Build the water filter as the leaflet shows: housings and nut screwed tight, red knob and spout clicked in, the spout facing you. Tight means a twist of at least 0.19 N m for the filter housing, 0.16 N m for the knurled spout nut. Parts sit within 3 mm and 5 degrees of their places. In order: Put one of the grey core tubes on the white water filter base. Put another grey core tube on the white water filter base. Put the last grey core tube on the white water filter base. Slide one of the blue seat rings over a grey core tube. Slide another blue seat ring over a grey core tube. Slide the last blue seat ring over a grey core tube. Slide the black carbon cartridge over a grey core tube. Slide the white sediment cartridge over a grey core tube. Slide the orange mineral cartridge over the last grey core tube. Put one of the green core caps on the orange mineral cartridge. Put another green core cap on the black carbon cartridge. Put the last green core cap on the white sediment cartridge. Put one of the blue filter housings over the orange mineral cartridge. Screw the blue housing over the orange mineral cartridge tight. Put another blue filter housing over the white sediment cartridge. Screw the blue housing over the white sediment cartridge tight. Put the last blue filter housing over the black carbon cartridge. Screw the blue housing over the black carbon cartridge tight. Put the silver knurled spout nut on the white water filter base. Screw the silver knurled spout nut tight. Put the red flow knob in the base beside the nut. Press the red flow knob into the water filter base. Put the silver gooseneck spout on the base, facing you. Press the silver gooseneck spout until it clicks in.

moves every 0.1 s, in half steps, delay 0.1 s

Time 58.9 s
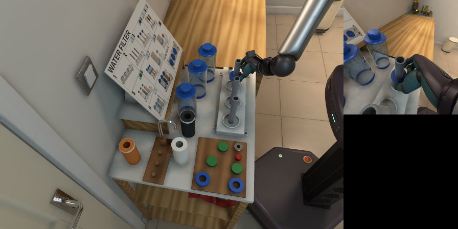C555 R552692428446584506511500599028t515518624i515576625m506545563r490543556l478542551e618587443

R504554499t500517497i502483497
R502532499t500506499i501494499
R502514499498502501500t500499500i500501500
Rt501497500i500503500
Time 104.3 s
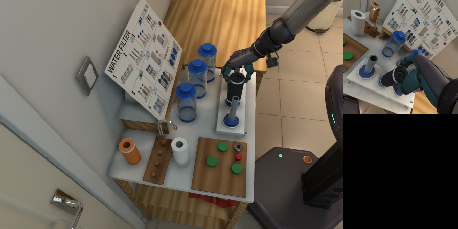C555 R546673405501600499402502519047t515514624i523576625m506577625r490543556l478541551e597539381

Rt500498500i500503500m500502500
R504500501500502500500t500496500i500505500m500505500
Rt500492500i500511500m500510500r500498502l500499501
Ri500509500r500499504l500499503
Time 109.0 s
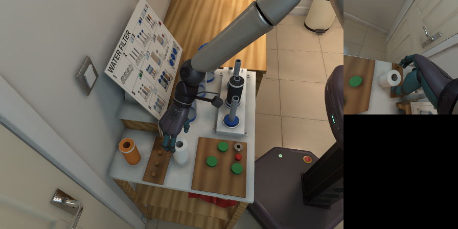C555 R490676346500600500441500419070t515505624i524589625m506589625r490540566l478539560e566561372

R501552504t500503500l501500500
R501550504t500507500i500496500m500497500
R503540501t500504500i500495500m500496500
R503526501t500504500i500495500m500495500
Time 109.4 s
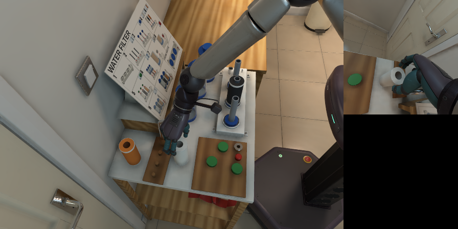C555 R490684346500600500442500419063t515508624i523586625m506586625r490540566l479539559e562567375

R503512501500502500500t500504500i500495500m500495500
Rt500504500i500495500m500495500
R503498501500500500500t500504500i500495500m500495500
Rt500504500i500495500m500496500
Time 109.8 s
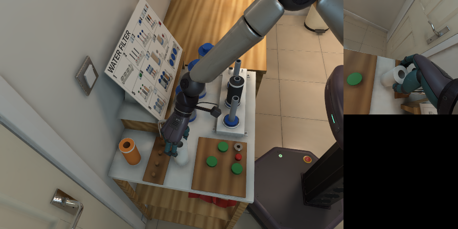C555 R490688346500600500441500419052t515514624i523579625m506581625r490540566l479539559e561569376

R503498501t500502500i500499500m500499500
Rt501511498i500496499m500496499r500501498l500500499
Rt501520497i499492499m500493499r500500497l500500497
Rt501522496i499490499m500491498
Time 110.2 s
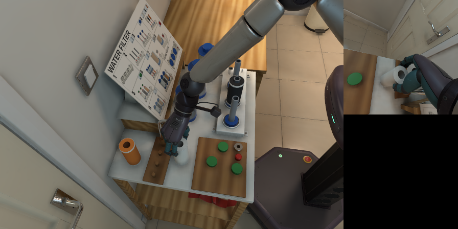C555 R490688346500600500441500419049t515514624i524578625m506579625r490540565l479539559e561569376

Rt501522496i499488499m500489498r500500497l501500497
Ri499487498m500488497r500500497l501501498
R503494501l501501498
R503476501r500500497l500500498
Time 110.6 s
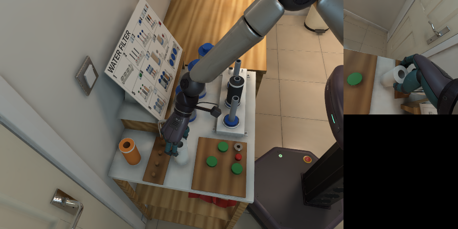C555 R490688346500600500441500419046t515516624i524577626m506578625r490540561l479539556e561569376

R505450503
R510416505t502522496m500490498r500501497l500500498e537446479
R519394513e552432479
R533380523e566422482
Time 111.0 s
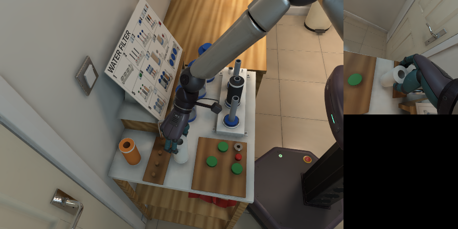C555 R491681347500600500441500419046t515516624i524577625m506578625r491540559l479540553e564564374

R547382535r499501499l500501499e576422494
R564392546497502503500e585426508
R576406557493502504500
R587420564491500505500t503522495r500501499l500501499
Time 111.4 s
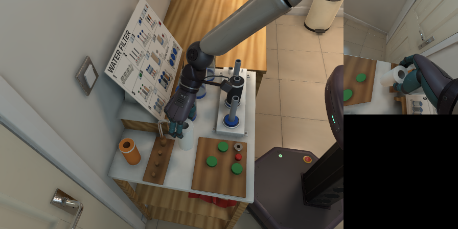C555 R497662351499600500441499419046t515516624i524577625m506578625r490541557l479541552e576551373

R595432570491500505500
R600440572493500504500
R602442572493500504500
R600444574493500504500
